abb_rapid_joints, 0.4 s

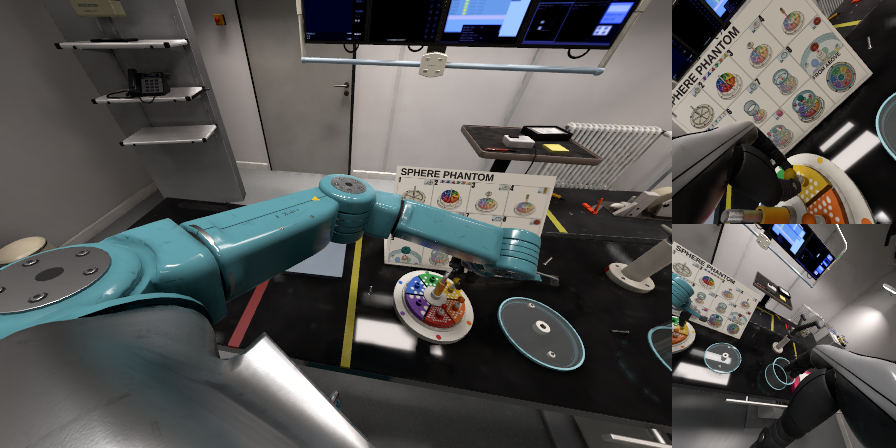R joints 25 115 10 124 108 -73 37, 341 -356 427, 0 0 -100, 100 0 0, 96, tips 15 -12 123, 21 106 124, 4 106 125. L joints 80 4 -94 72 48 -90 104, 535 24 93, -7 -2 -100, -84 -53 7, 6, tips 15 -31 124, 16 -59 125, 7 -45 63. Torso joints 457. Base. Head 39 42. Camera 93 53 571, 58 47 -67, 63 -77 0
T_ROB_R: MoveAbsJ [25.4,115.4,10.4,124.3,108.5,-72.7,36.8], vmax, fine, tool0;
T_ROB_R: g_MoveTo 96.0;
T_ROB_R: Set_thumb [15.0,-12.0,123.1];
T_ROB_R: Set_index [21.2,105.6,124.3];
T_ROB_R: Set_middle [4.0,106.3,125.3];
T_ROB_L: MoveAbsJ [79.9,3.8,-94.0,71.9,47.7,-90.2,103.6], vmax, fine, tool0;
T_ROB_L: g_MoveTo 6.0;
T_ROB_L: Set_thumb [15.4,-30.8,124.3];
T_ROB_L: Set_index [15.7,-59.0,125.4];
T_ROB_L: Set_middle [6.6,-44.7,62.7];
Set_torso [456.8];
Set_base [0.0,0.0,0.0];
Set_head [39.4,41.9];

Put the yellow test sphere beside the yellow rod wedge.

T_ROB_L: MoveAbsJ [79.9,3.8,-94.0,72.1,47.6,-90.3,103.7], vmax, fine, tool0;
T_ROB_L: g_MoveTo 6.1;
T_ROB_L: Set_thumb [15.4,-29.8,124.3];
T_ROB_L: Set_index [15.7,-59.2,125.4];
T_ROB_L: Set_middle [6.6,-44.7,62.5];
Set_base [-0.1,0.0,0.0];
